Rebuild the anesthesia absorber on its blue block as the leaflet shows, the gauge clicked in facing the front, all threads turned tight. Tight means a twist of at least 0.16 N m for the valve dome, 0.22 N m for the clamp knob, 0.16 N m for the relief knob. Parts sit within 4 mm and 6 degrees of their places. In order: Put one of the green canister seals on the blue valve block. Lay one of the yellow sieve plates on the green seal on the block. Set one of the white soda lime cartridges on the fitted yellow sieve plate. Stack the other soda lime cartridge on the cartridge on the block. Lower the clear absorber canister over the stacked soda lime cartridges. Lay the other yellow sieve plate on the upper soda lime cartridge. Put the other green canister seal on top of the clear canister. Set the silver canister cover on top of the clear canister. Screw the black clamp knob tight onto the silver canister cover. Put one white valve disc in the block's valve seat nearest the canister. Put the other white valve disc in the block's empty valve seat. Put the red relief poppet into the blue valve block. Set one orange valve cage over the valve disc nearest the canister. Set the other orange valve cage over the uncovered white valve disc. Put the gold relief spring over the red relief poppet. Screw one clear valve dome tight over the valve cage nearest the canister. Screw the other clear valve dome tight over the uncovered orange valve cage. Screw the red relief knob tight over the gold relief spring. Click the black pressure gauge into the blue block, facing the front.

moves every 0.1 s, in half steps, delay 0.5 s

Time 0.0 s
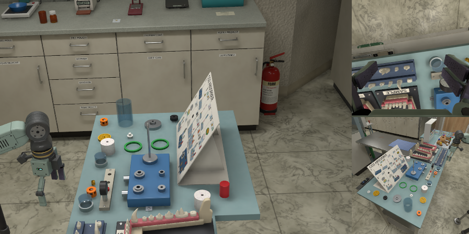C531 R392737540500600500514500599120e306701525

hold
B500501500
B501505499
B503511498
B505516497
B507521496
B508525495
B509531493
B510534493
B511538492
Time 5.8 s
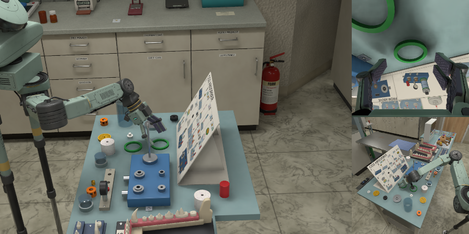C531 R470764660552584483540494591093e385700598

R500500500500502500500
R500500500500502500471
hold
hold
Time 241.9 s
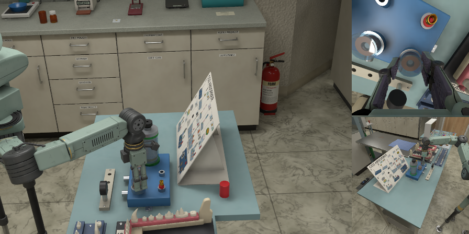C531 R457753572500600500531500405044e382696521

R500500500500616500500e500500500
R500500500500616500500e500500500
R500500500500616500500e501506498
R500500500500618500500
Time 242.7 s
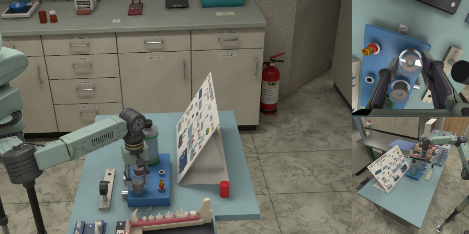C531 R457754572500600500402500478044e382696521

hold
R502500501500500500510
hold
R500500500
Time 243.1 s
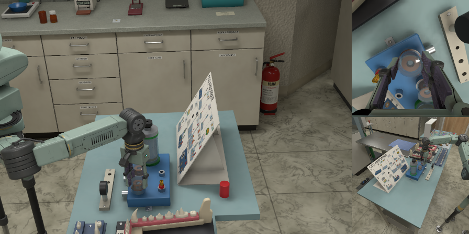C531 R457754572500600500412500548044e381693522

hold
R500500500500492500500
R500500500500454500500
R500500500500412500500
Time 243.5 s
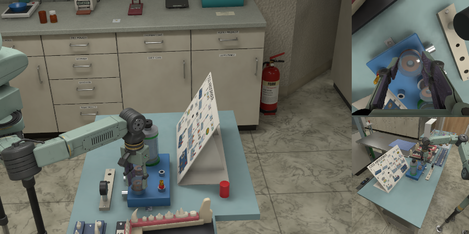C531 R457754572500600500413500549046e382694522

R500500500500388500500
R500500500500384500500
R500500500500382500500
R500500500500382500500e509534494
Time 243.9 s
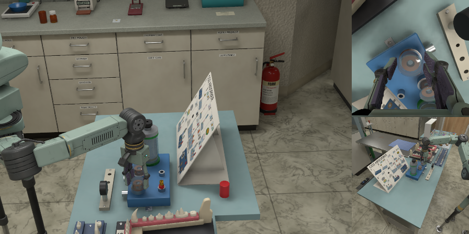C531 R457754572500600500412500548054e382694522

R499500502500384500500
R500500500500384500500
R500500500500384500500
R500500500500384500500e506514499
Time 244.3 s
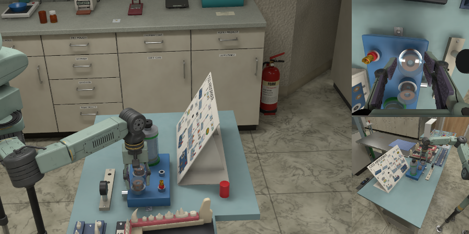C531 R457754572500600500402500479054e383699520

R500500500500384500500e502498501
R500500500500384500500
R500500500500382500500e497494500
R500502500500384500500e499492502
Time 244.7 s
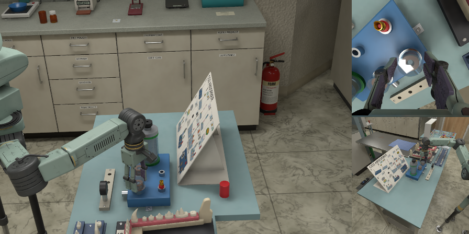C531 R457754572500600500450500413054e384706519

R498500499500386500500
R500500500500384500500e501508498
R500500500500382500500e499492502
R500500500500384500500
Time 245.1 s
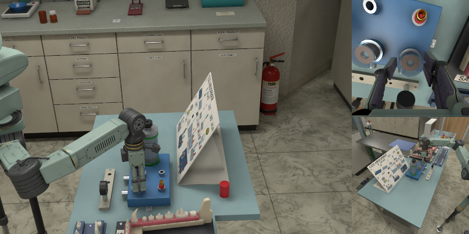C531 R457753572500600500532500405054e385708519

R500500500500384500500
R500500500500384500500e502498501
R500500500500382500500e499490502
R500498500500382500500
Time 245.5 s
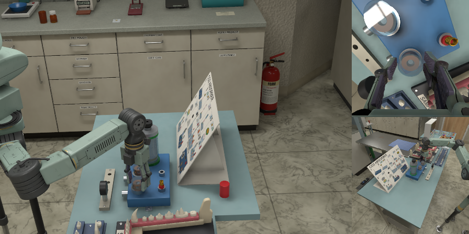C531 R457754572500600500592500460054e385708519

R500502500500384500500e500500500
R501502498500392500500e494486501
R500500500500432500500
R500498500500472500500
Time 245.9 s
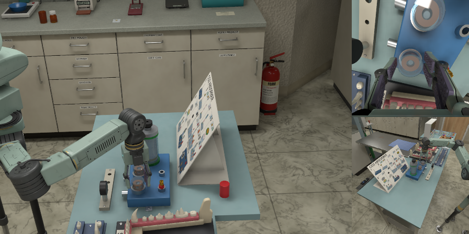C531 R457754572500600500592500540054e385708519

hold
R500500500500500500487
hold
hold
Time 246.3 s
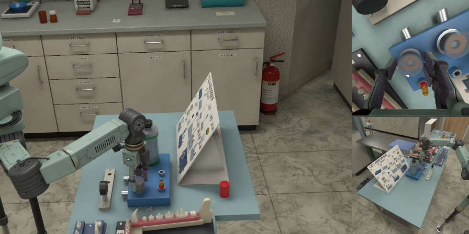C531 R457754572500600500533500594054e385707519

hold
R500500500500508500500
R500500500500546500500
R500500500500588500500
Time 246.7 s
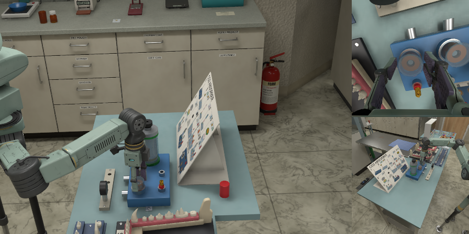C531 R457754572500600500521500598053e385707519

R500500500500612500500
R500500500500616500500
R500500500500616500500
R500500500500616500500
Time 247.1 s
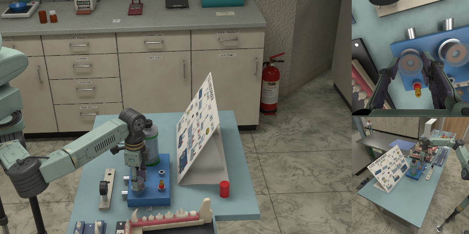C531 R457754572500600500522500597044e385707519

R500500500500616500500
R500500500500616500500e498490503
R500500500500616500500e500494503
R500500500499616502500e503504500
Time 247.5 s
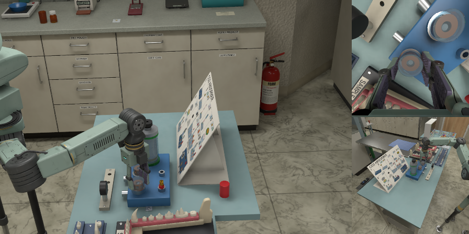C531 R457754572500600500581500559044e383702520

R500500500499616502500e503504500
R500500500500614500500
R500500500500616500500e500500500
R500500500500618500500e501504498
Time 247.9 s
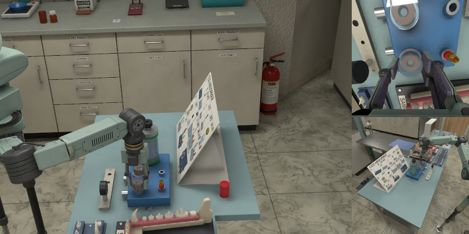C531 R457754572500600500598500479044e382696521

R500500500500618500500e502508497
R500500500500614500500e498500499
R500500500500616500500
R500500500500620500500e500500500
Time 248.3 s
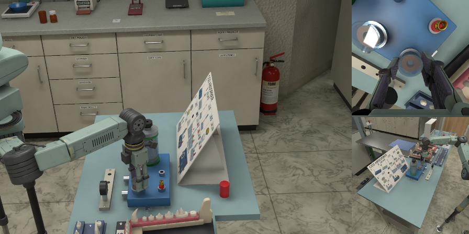C531 R457754572500600500551500414044e382696521

R500500500500620500500e500500500
R500500500500618500500e501506498
R500500500500616500500e501506498
R500500500500616500500
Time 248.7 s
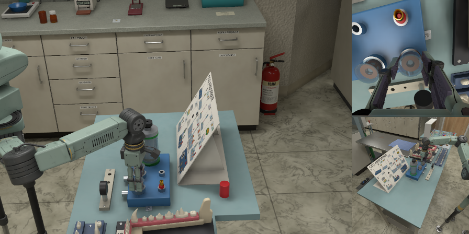C531 R457754572500600500471500404044e382697521

R500500500500616500500e495480506
R500500500500608500500e500500500
R500500500500568500500
R500500500500528500500
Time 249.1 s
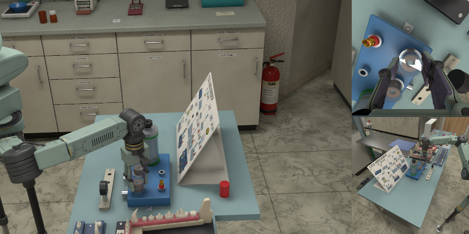C531 R457754572500600500409500459044e382696521

hold
hold
R500500500500498500510
hold
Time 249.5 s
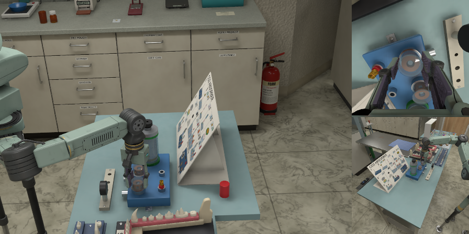C531 R457754572500600500408500539044e382695521

R500500500500500500500
hold
R500500500500492500500
R500500500500454500500
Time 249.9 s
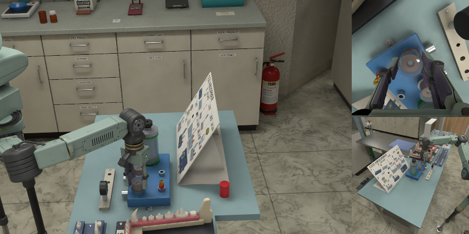C531 R457754572500600500413500550044e382695521

R500500500500412500500
R500500500500388500500e512540491
R500500500500384500500
R500500500500384500500
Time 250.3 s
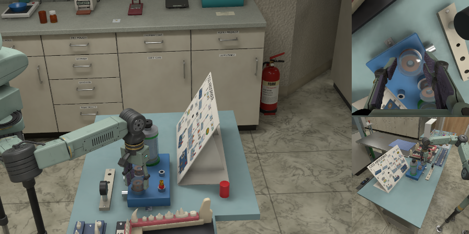C531 R457754572500600500413500549055e382695521

R500500500500384500500
R499500502500382500500
R502502501500384500500
R500502500500382500500e503508500
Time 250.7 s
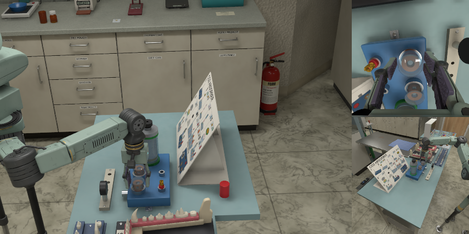C531 R457754572500600500400500499054e383700520

R500500500500384500500e502498501
R498498499500386500500
R500500500500384500500e503508500
R500502500500384500500e499492502
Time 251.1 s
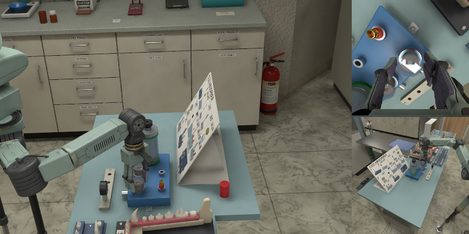C531 R457754572500600500433500426054e384706519

R500500500500382500500
R500498500500382500500
R500500500500382500500e497494500
R500502500500384500500
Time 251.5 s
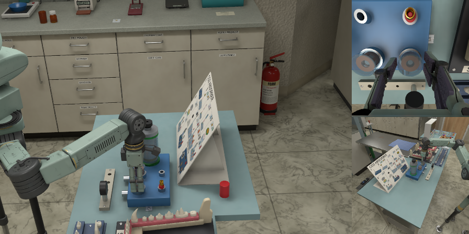C531 R457754572500600500512500401054e385708519

R498500499500384500500
R500500500500384500500e500500500
R500500500500380500500e494484501
R500498500500384500500
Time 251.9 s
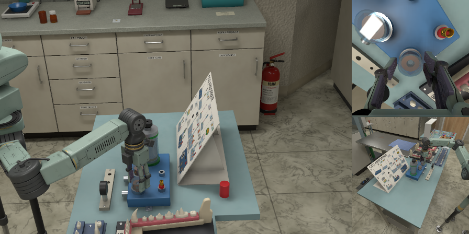C531 R457754572500600500581500441054e385709519

R500500500500384500500e503508500
R503502500500382500500e502498501
R500500500500392500500
R500498500500428500500
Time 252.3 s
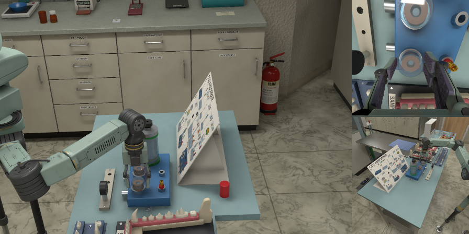C531 R457754572500600500598500521054e385709519

R500500500
hold
R500500500500500500485
hold
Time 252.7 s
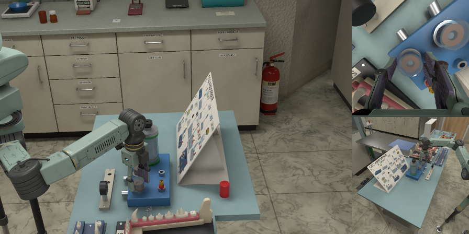C531 R457754572500600500550500586054e385708519

hold
hold
hold
hold
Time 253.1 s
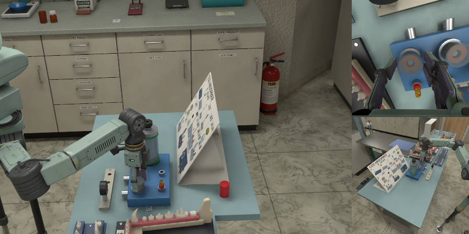C531 R457754572500600500521500598054e385709519

R500500500500508500500
R500500500500546500500
R500500500500588500500
R499502502500612500500e489464504
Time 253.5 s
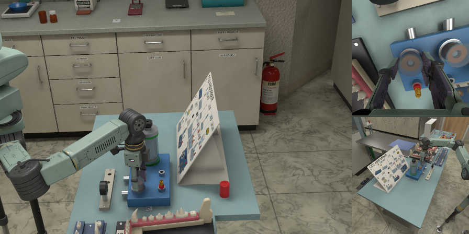C531 R457754572500600500520500598044e385709519

R499500502500612500500
R500500500500616500500
R500500500500616500500
R500502500500616500500
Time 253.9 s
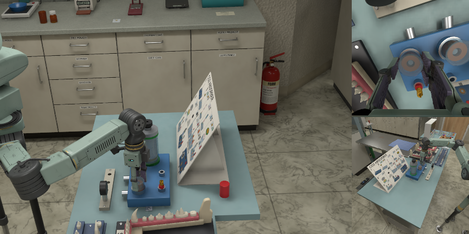C531 R457754572500600500532500595044e385708519

R500502500500614500500
R500502500500614500500e500494503
R502502501500616500500e503504500
R502500501500616500500e504508498
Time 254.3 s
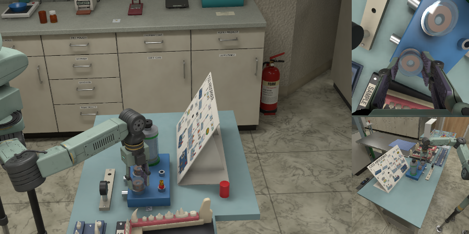C531 R457754572500600500590500543044e383701520

R500500500500614500500e503504500
R500502500500614500500
R500502500500614500500e502502501
R500502500500616500500
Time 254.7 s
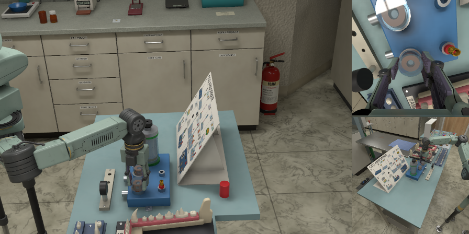C531 R457754572500600500593500463044e382696521

R500502500500614500500e503506500
R500500500500616500500e504508498
R501500498500612500500
R500502500500614500500e498500499
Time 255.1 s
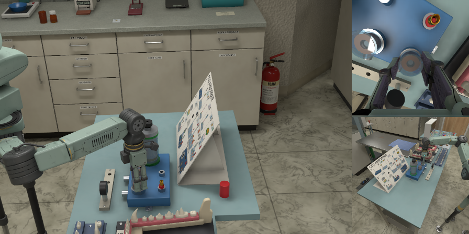C531 R457754572500600500535500406044e382696521

R500502500500616500500e500502500
R500502500500616500500e497496500
R500502500500608500500e501506498
R500500500500568500500
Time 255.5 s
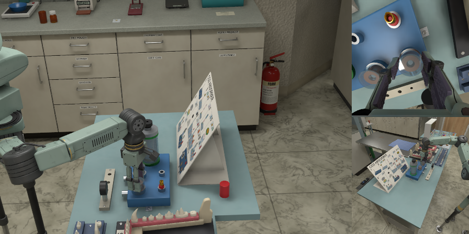C531 R457754572500600500455500411044e382697521

hold
R500500500500506500500
hold
R500500500500502500511
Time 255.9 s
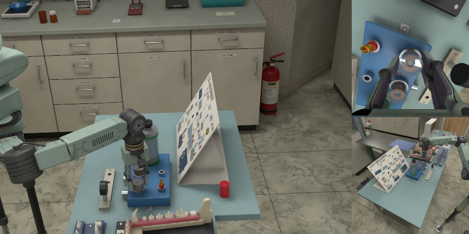C531 R457754572500600500404500473044e382696521

hold
hold
hold
R500498500
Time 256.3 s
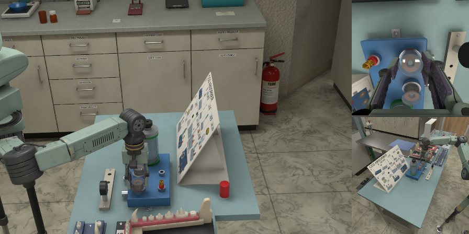C531 R457754572500600500400500502044e382697521

R500482500
R501462498
R508446499501504498500
R523444500502508497500
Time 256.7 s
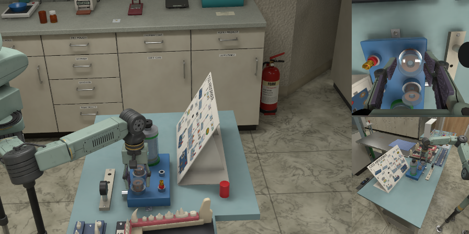C531 R457754572500600500400500503055e382697521

R557456501505516494500
R590478500509524492500e551508526
R614494499514538488500
R618504499516548485500
